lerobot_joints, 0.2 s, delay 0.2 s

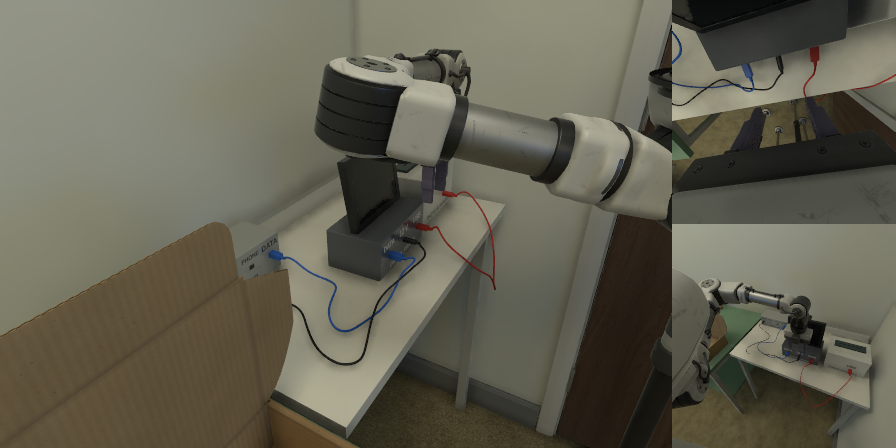R joints -19 103 87 122 -103 -87 -89, 539 -275 170, 1 1 -100, -23 -97 -2, 58. Torso joints 626. Base. Camera 456 534 520, 30 -83 -46, -95 -31 -4
{"j1.pos": -18.9, "j2.pos": 103.2, "j3.pos": 86.7, "j4.pos": 121.6, "j5.pos": -102.7, "j6.pos": -86.8, "j7.pos": -89.4, "grip.pos": 53, "t1.pos": 626.5, "forward.pos": 0.0, "left.pos": 0.0, "turn_left.pos": 0.0}

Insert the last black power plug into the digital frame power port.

{"j1.pos": -19.1, "j2.pos": 103.9, "j3.pos": 85.0, "j4.pos": 122.0, "j5.pos": -104.3, "j6.pos": -87.8, "j7.pos": -89.8, "grip.pos": 53, "t1.pos": 626.4, "forward.pos": 0.1, "left.pos": 0.0, "turn_left.pos": 0.0}
